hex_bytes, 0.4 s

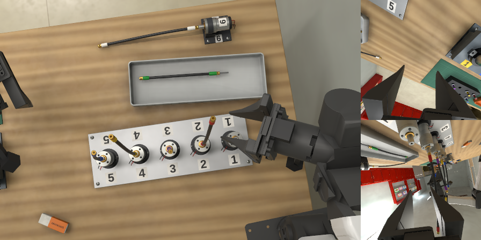R 91 655 54, -88 36 30, -34 -5 -94, 44. L -319 693 83, 2 98 20, -91 10 -41, 75. Camera 1642, 0 99 10, 100 0 0

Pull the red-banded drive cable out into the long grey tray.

7F59C079A76561C87269D800800800800800800000
